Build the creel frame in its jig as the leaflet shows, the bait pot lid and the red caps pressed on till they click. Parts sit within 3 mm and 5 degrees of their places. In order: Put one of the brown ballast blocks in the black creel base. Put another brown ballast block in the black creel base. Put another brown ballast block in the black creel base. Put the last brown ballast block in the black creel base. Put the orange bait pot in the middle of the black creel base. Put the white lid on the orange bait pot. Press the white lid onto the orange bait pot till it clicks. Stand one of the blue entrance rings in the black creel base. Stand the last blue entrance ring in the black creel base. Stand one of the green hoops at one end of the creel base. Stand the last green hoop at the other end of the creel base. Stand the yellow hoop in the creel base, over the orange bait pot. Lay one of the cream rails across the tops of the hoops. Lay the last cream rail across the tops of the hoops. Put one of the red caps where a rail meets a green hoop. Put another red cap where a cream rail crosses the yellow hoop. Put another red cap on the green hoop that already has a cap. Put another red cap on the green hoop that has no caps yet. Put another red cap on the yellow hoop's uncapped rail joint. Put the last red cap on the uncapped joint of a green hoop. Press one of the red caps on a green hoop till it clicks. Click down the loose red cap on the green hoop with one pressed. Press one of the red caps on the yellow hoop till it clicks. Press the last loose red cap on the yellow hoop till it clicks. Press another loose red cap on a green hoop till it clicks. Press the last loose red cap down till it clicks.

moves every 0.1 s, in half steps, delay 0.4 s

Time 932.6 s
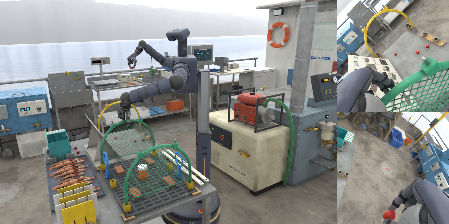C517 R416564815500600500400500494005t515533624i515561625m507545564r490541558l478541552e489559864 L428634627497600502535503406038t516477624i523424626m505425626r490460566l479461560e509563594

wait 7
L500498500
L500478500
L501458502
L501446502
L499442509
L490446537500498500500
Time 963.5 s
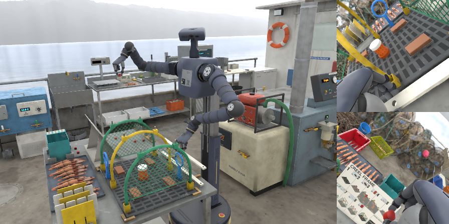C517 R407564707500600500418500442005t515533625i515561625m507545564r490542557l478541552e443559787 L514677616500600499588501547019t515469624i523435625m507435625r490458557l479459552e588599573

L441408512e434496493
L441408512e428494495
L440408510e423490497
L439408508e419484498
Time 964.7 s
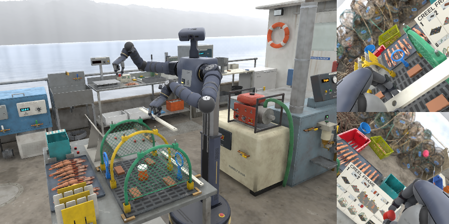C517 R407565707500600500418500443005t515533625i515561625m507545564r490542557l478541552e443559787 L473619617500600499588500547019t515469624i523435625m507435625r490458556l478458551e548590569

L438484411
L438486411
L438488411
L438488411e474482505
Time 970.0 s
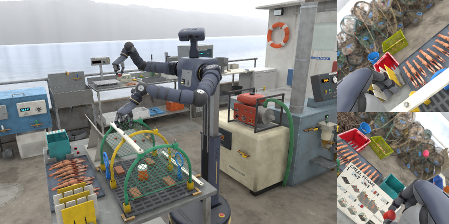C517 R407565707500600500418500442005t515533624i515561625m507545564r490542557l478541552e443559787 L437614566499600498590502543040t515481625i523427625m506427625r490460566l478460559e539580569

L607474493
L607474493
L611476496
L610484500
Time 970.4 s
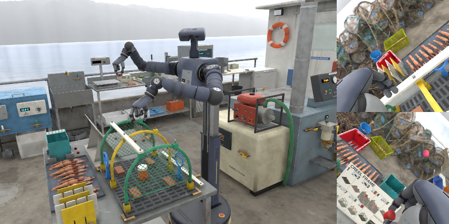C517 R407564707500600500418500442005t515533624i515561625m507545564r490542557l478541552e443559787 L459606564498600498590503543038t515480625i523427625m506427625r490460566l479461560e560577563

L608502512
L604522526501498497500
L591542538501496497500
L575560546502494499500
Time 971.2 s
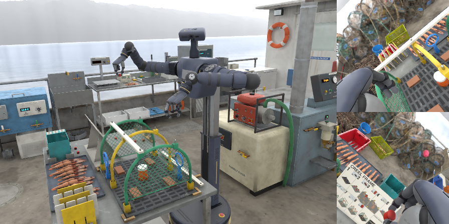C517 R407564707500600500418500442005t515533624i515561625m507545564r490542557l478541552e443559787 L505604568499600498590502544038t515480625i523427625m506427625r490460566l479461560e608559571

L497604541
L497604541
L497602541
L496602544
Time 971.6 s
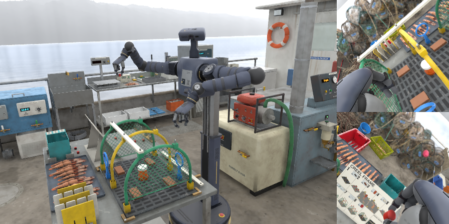C517 R407564707500600500418500443005t515533624i515561625m507545564r490542557l478541552e443559787 L514623578500600498589501546038t515480625i523427625m506427625r490460566l479461560e612555574

L495602542e454572490
L495602542500498500500e454574497
L495602540e457576504
L498602543
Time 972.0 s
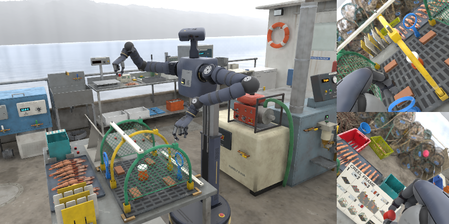C517 R407564707500600500418500442005t515533624i515561625m507545564r490542557l478541552e443559787 L513646588500600499589500546038t515480625i523427625m506427625r490460566l479461560e604567569

Rt501507499 L498596539
L500588536
L500568530
L498546520
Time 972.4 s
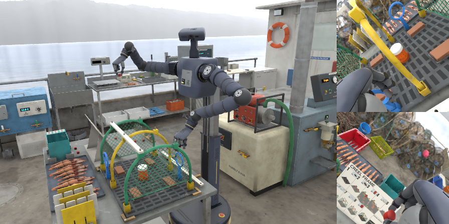C517 R407564707500600500418500442005t515533624i515561625m507545564r490542557l478541552e443559787 L512668597500600500588500547038t515480625i523427625m506427625r490460566l479461560e594584568

L499524509
hold
hold
hold
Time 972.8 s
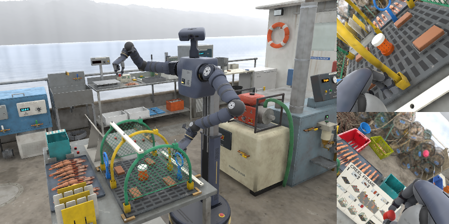C517 R407564707500600500418500442005t515533625i515561625m507545564r490542557l478541552e443559787 L512687605500600499588500547038t515480625i523427625m506427625r490460566l479461560e588598573

hold
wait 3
L496514499
L491532499
L493540498502498499500e484520508
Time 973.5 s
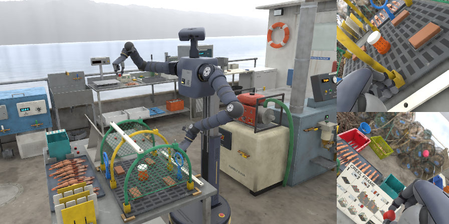C517 R407564707500600500418500442005t515533625i515561625m507545564r490542557l478541552e443559787 L511690606500600499588500547038t515480625i523427625m506427625r490460566l479461560e588601574

L496538499e486518507
L497532499e490516508
L498524501m500499501e494514508
L498516501m501496501e495508504
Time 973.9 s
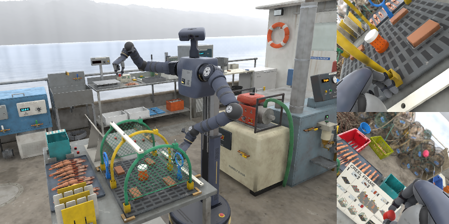C517 R407564707500600500418500442005t515533625i515561625m507545564r490542557l478541552e443559787 L510695606500600499588500547038t515480625i523427625m506427625r490460566l479461560e587603575

Lm501496501
Lm501496501
R496502499
Lt500495499i500503500m501503500
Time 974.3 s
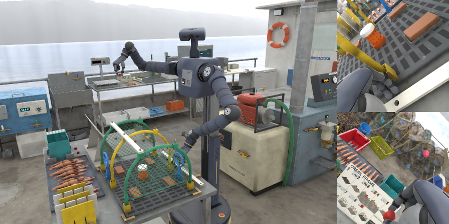C517 R408564707500600500418500442005t515533625i515561625m507545564r490542557l478541552e443559787 L511701606500600500588501548037t515480625i523427625m506429625r490460566l479461560e585606577

Lt500494500m501505500
Li500504501m501506500
Lt500496500i500503500m500505500
Lt500495500i500504500m500505500
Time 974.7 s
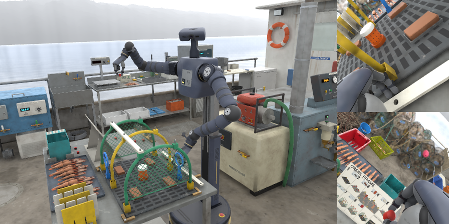C517 R407564707500600500418500442005t515533625i515561625m507545564r490542557l478541552e443559787 L511701606499600500587501549037t515479625i523427625m506428626r490460566l479461560e585606577

L496500501500502500500t500495500i500506500m500505500
Lt500501500m501500500
Li500505500
Li500506500m500499499
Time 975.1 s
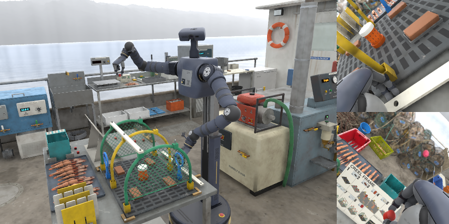C517 R407564707500600500418500443005t515533625i515561625m507545564r490542557l478541552e443559787 L510701606500600500588500548025t515473625i523432625m506436626r490460566l479461560e584606577

Lt500496499i500501499m500502499
Lt501487497i500503498m500505498r500500499l500500499
Lt502478494i499507497m499508497r500500497l500500497
Lt502475492i498511497m499511496l501500497
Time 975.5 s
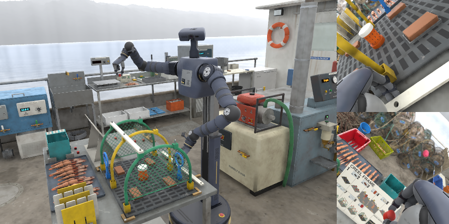C517 R407564707500600500418500443005t515533625i515561625m507545564r490542557l478541552e443559787 L510701606499600500588501548023t515475625i524437626m507437626r490460566l479461560e584606577

Lr500500497
Li498511496r500500497l501499497
L500500500
Rt500508498 Lr500500497l500500498
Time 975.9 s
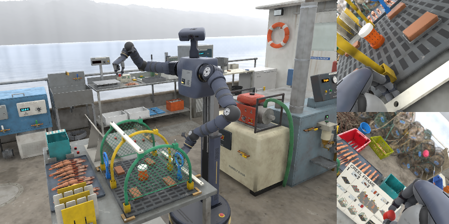C517 R407564707500600500418500443005t515533625i515561625m507545564r490542557l478541552e443559787 L510701606499600500588501548019t515472624i524438625m506438625r490460564l479461558e584607577

L500496500r500500497l500500498
L500478500
L500458500
L500442500r499499498l500499498
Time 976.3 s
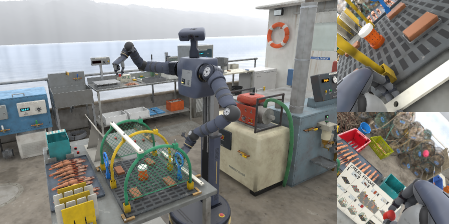C517 R407565707500600500418500442005t515533625i515561625m507545564r490542557l478541552e443559787 L510701606499600500588501548019t515472624i523438625m506438625r491460561l479460555e584606577

L501430502
L501414502
L500400500r500498499l500499499
L499394498e513442476
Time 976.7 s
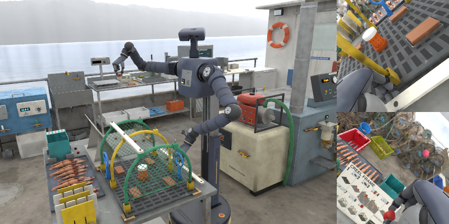C517 R407565707500600500418500442005t515533625i515561625m507545564r490542557l478541552e443559787 L510695606499600500588501548019t515472624i523438625m506438625r491460558l479460553e585604575

L497392497
L488392496
L478394491
L464398483
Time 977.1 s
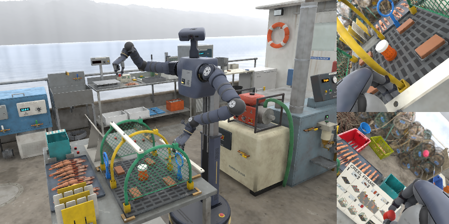C517 R407565707500600500418500442005t515533625i515561625m507545564r490542557l478541552e443559787 L510675606499600500588501548019t515472624i523438625m506438625r490458556l478459551e589595571

L454404476
L444410473
L440414472
L437416471e457482485
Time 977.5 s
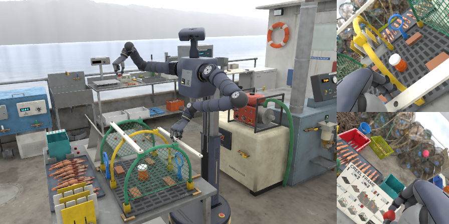C517 R407565707500600500418500442005t515533625i515561625m507545564r490542557l478541552e443559787 L507652604499600500588501548019t515472624i523438625m506438625r490458556l478458551e591584568

L437414469
L437414471500502500500
L439420470
L442440471
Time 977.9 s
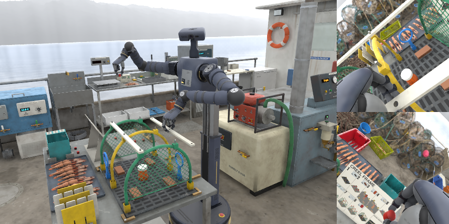C517 R407565707500600500418500443005t515533625i515561625m507545564r490542557l478541552e443559787 L496635599499600500588501548019t515472624i523438625m506438625r490458556l478458551e585580565

L449468473
L469504483
L490528495
L500526500
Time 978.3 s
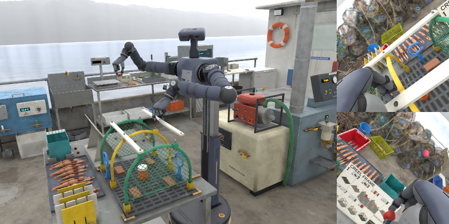C517 R407565707500600500418500443005t515533625i515561625m507545564r490542557l478541552e443559787 L481615591500600500588500547019t515471624i523438625m506438625r490458556l478458551e574576563

hold
Lt501477492m500511495
hold
hold
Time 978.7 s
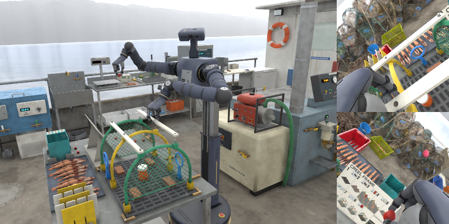C517 R407565707500600500418500442005t515533625i515561625m507545564r490542557l478541552e443559787 L475617588500600500588500547019t515471624i523438625m506438625r490458556l478458551e568578563

hold
L502510499498500501500
L502520499
L500524500496502501500
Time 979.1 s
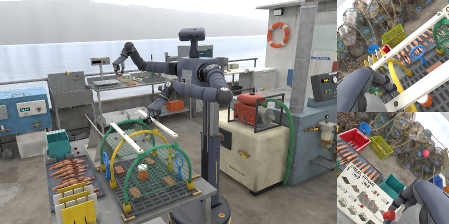C517 R407564707500600500418500442005t515533625i515561625m507545564r490542557l478541552e443559787 L475617588500600500588500547019t515471624i523438625m507438625r490458556l478458551e569578563

L500524500
L500522500
L500518500
L500514500
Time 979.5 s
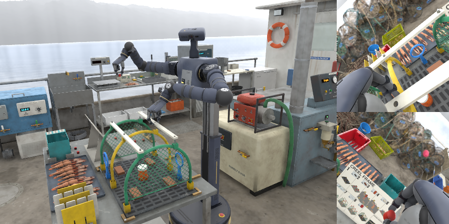C517 R407565707500600500418500442005t515533625i515561625m507545564r490542557l478541552e443559787 L475620588499600499588501547019t515471624i523438625m507438625r490458556l478458551e569579563

hold
hold
L501506497
L501500497
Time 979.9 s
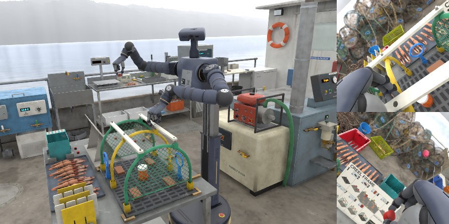C517 R407564707500600500418500442005t515533625i515561625m507545564r490542557l478541552e443559787 L475623588498600497589503546018t515472624i523439625m507438625r490458556l478458551e570580563

hold
hold
hold
L500494500
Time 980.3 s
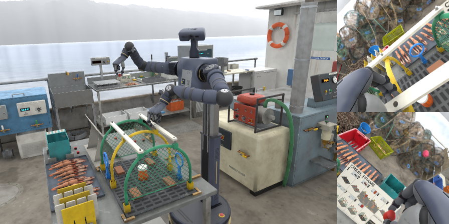C517 R407565707500600500418500442005t515533625i515561625m507545564r490542557l478541552e443559787 L475623588499600497589502546019t515472624i523439625m507438625r490458556l478458551e570580563

L500488500
Le499490498
hold
hold
hold
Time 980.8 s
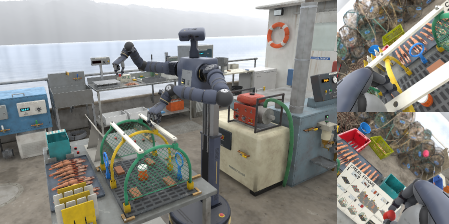C517 R407565707500600500418500443005t515533625i515561625m507545564r490542557l478541552e443559787 L475622588499600498589502546019t515472624i523438625m507438625r490458556l478458551e569580563

L501502502498496501500
L501508502498494501500
L501514502t503477492i499510497
L500516500
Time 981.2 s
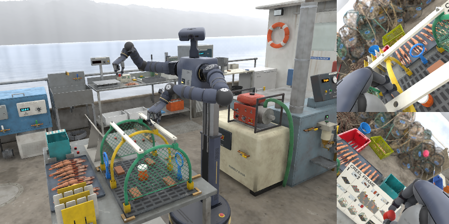C517 R407565707500600500418500442005t515533625i515561625m507545564r490542557l478541552e443559787 L475621588499600498589502546019t515472624i523438625m507438625r490458556l478458551e569579563

L500512500
hold
hold
hold
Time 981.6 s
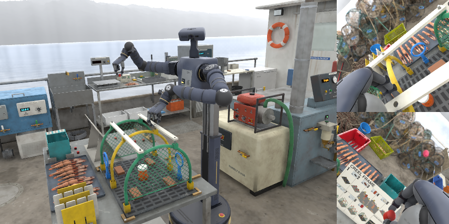C517 R407565707500600500418500442005t515533625i515561625m507545564r490542557l478541552e443559787 L475623588499600497587503548019t515472624i523438625m507438625r490458556l478458551e569580563

L502510499496500499500
L502522499495502498500
L500518500497502499500
hold
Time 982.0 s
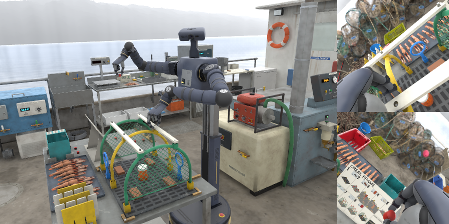C517 R407565707500600500418500442005t515533625i515561625m507545564r490542557l478541552e443559787 L475625588499600497587503549019t515471624i524438625m507438625r490458556l478458551e569581563

hold
hold
R500512477 L500500500t501488497i499506498m499506497
R500528451500498500500 Lt500501500i500501500m500501500
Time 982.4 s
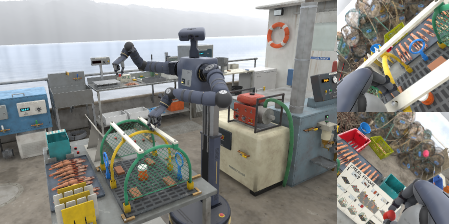C517 R407565707500600500418500442005t515533625i515561625m507545564r490542557l478541552e443559787 L475628588500600494588503548019t515471624i524438625m507438625r490458556l478458551e569582564

R500540426500496500500 Lt500501500i500498500m500499500
R501548411500496500500 L499498498t500502500i500497500m500497500
R501552404500496500500 L500480500t500502500i500496500m500496500
R501554404500496500500 L502458499t500507500i500492500m500491500r500501502l500501501
R502552406499496503500 L504446499i500492500m500492500r500503503l501503503
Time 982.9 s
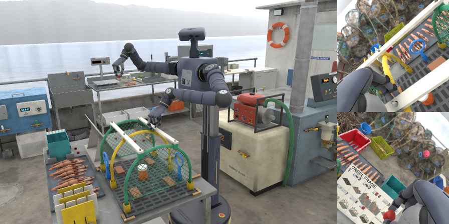C517 R407567702500600500419500442005t515533625i515561625m507545564r490542557l478541552e441560784 L475628588499600494588503548020t515473624i524438625m507438625r490458556l478458551e569582564

R502554406499496503500 L506442494t500504500r500501506l500502505
R501554404498496501500 L519440470502502499500r500501504
R503554404498496501500e487516424 L532440447504504499500r500500503l500500502
R503550404499496503500 L542450433506506500500t500499500r500500502l501500502
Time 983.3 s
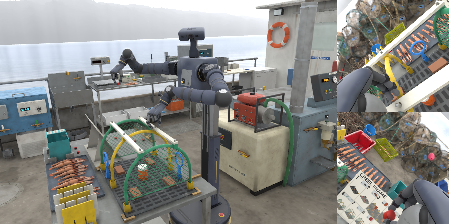C517 R407578682500600501420501439005t515533625i515561625m507545564r490542557l478541552e434564769 L475623588499600494588503548029t515476624i524433625m507432626r490458557l478459551e568581563

R502548402499496503500 L547464429506506500500r500500502
R502548402500494500500 L539476442504504501500r500500502
R502544400500494500500 L525484462504504501500r500500502l500500502
R499538399498496501500 L511492482502502499500r500500502
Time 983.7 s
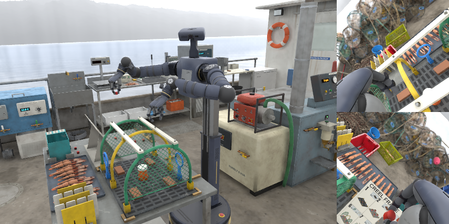C517 R407590661500600500422500437005t515533625i515561625m507545564r490542557l478541552e431569753 L479611582500600495589502546039t515480624i524427625m507427625r490460562l478461556e574574562

R498536401497496503500 L502498493l500500502
R499548416499496503500
R499558437
R499556466498498501500e511516475
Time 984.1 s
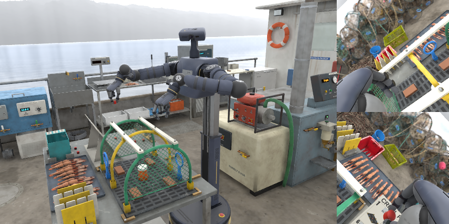C517 R408601639500600501425500434005t515533625i515561625m507545564r490542557l478541552e430573734 L487605570499600500590501543038t515480624i524427625m507427625r490460564l479461558e587568563

R499546492e504516494
R497524503
hold
hold
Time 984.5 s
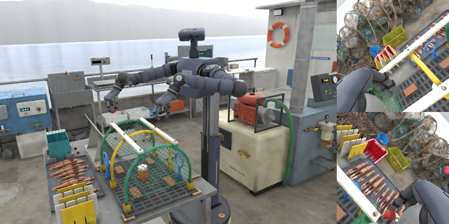C517 R408609622499600500427500432005t515533625i515561625m507545564r490542557l478541552e434577717 L487605569500600499590500543038t515479624i524427625m507427625r490460566l479461560e588568564

hold
hold
hold
R495508498
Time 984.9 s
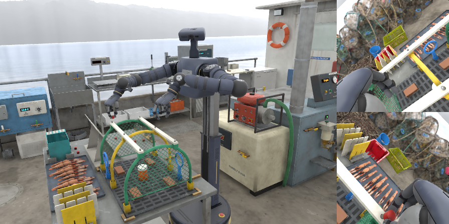C517 R407617620499600499427499432005t515533625i515561625m507545564r490542557l478541552e435579717 L487604569500600499590500543038t515479624i524427625m507427625r490460566l479461560e588568564

R490518495502500499500
R492524494
R494522496
R499520498
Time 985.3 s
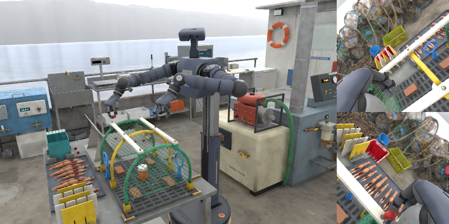C517 R408617619499600499427499432005t515533625i515561625m507545564r490542557l478541552e435579717 L487605569500600500590500543038t515479624i524427625m507427625r490460566l479461560e588568564

R500518500
R500512500
hold
hold
